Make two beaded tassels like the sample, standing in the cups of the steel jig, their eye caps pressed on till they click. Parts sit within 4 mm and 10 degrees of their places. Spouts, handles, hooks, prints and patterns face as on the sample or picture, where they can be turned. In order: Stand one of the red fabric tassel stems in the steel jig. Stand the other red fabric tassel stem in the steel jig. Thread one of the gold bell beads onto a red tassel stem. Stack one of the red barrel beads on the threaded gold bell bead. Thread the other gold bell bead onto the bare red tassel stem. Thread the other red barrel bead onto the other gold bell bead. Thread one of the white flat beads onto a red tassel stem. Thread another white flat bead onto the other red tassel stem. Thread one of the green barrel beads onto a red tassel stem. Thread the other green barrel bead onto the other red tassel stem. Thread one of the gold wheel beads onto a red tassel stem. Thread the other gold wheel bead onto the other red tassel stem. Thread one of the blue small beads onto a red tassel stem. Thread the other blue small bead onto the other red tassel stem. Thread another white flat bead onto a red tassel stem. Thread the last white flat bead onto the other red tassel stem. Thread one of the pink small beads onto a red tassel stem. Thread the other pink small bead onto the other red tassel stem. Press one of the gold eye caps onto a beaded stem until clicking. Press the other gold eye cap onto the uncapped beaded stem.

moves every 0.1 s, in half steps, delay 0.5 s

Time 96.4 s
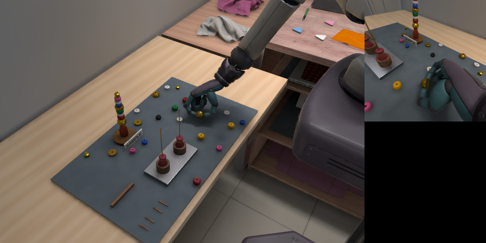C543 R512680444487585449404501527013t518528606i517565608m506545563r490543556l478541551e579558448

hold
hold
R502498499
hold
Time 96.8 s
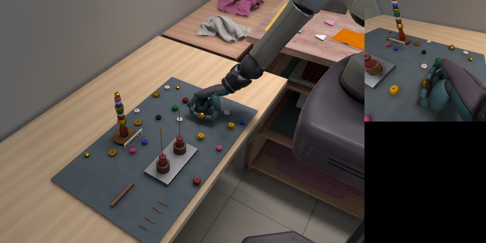C543 R512682445474582449411500546013t518528606i517565608m506545563r490543556l478541551e590564448

hold
hold
R500498497
R499498496t499506497
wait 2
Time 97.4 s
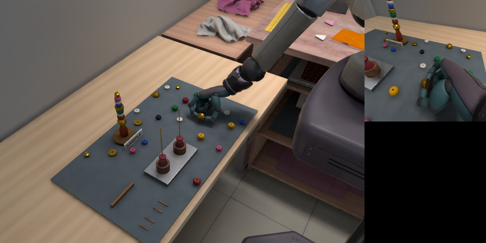C543 R512683445472582450412500548013t518528606i517565608m506545563r490543556l478541551e591565448

R500500497
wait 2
R502506499t500505498i501493497
R502514499t500504499i501494498
R500516497t500503499i501495498
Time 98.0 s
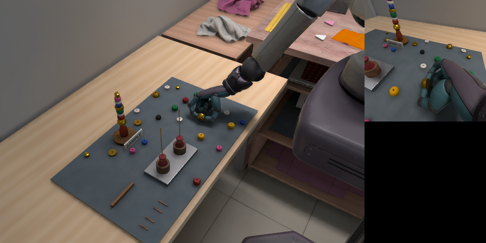C543 R512683445472582450412500548012t517528606i517566608m506545563r490543556l478541551e592565448

R500514497t500502499
R501508502i501495498m500500501r500500501l500500501
R504504505i501496499m500499502
R507502508r500499502l500500502
R508500509502500499500t501501500i500498500m500499502r500499502l501499502
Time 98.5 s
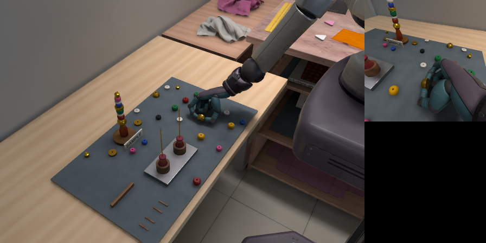C543 R512684445472582450412500548013t517528606i517566608m506545563r490543556l478541551e591565448

R508500509t501501500m500500502r500499502
R505498509504500499500t501503501i500496501m500499509r500498508l501498507
R505498509t500504501
R505498509504500499500t500504501i501496501
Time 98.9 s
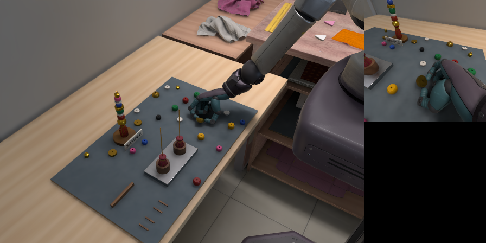C543 R512686445472582450412500548009t517529605i518562607m506545564r490543557l478541552e591567448

R507500508t500504500i501495500
Ri501495500
Rt500503500i500495500
Rt500499499i500499499
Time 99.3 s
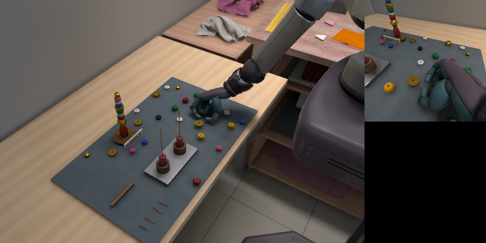C543 R513686447473583451412500548004t518532606i518559608m507543572r490540564l479539558e591567448

Rt500500499i500499498m500500499r500500499l500500499
R497492500503504497500t499496500i499504500
R490484506506508498500t499491502i498513501m500501500r500501500
R469472522510516494500t499487502i497519501m500500501r500500501l500500501
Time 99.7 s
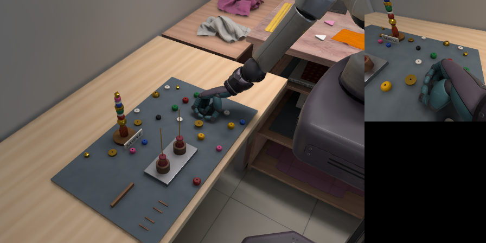C543 R514686448473583452412500548000t518536606i519554608m506543574r490540566l479539560e591567448

R445466540513522491500t499488501i498516500
R422466557515524490500
R408468568515524490500t500496499
R398474575515524490500
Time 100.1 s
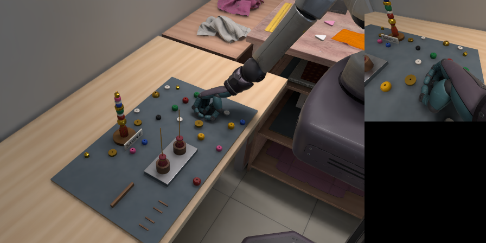C543 R514685449473584453413500549003t517533606i518557608m507543573r490540565l479539559e592566448

R394480576514524488500
R392486577514524488500
R394492576514524488500
R401500572514526488500
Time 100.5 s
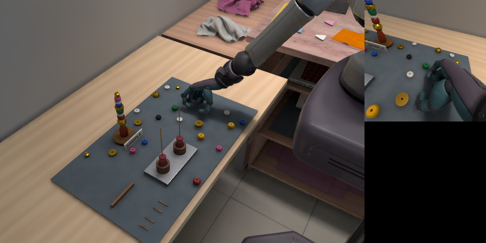C543 R503680458473589463420500560022t516521607i516573608m507543574r490540566l478539560e591565448

R412508563514526485500e399522478
R437514544512522487500e432538482
R463514524509518489500e471542488
R486510512e493536495
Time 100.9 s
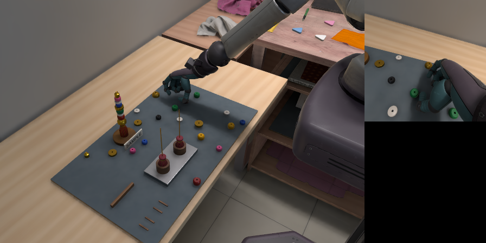C543 R485678471475593473429501570023t517520606i516573608m507543574r490540566l478539560e575565448

Re499522498
hold
hold
hold
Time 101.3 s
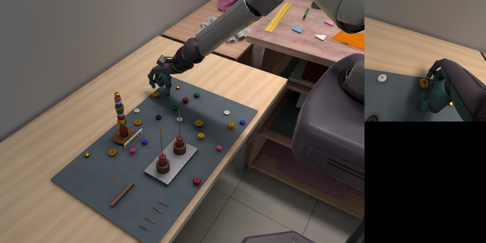C543 R473680480479596483438501579023t517520606i516573608m507543574r490540566l478539560e562569445

R498510501
R497522503t500501500
R497530503t500503499i501497499m500500499r500500499l500500499
R498528501t500503500i500498500m499500500r500500499
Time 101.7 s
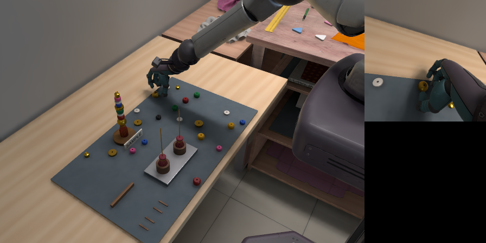C543 R473681481479597484440500580023t517520606i516573608m507543574r490540566l478539560e563572445

R500518500i500497499
Rt500499500i500500501m500500501r500500501l501500500
Rt500501500i500498500m500500499r499500500
Rt500503500i500496500m501500500r500500501
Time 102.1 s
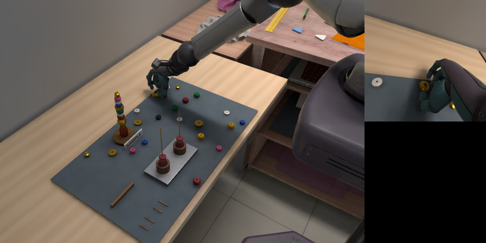C543 R472684481480597484440500580022t517521606i517573608m507543574r490540566l478539560e560573444

Ri500495500
Rt501504500i501495500m500500501
Ri501495500
Rt500499500i500499500
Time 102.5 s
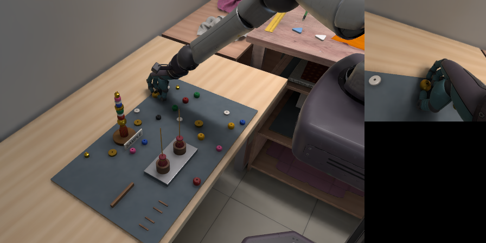C543 R472687481479597484440500580020t517522606i517571608m506543574r490540566l479539559e559575443

Rt499501499i500498499m500500499r500500499
Rt500504498i501496497m500500497r500500497l500500498
Rt500507498i501494497
Rm500500497r500500497l501500497
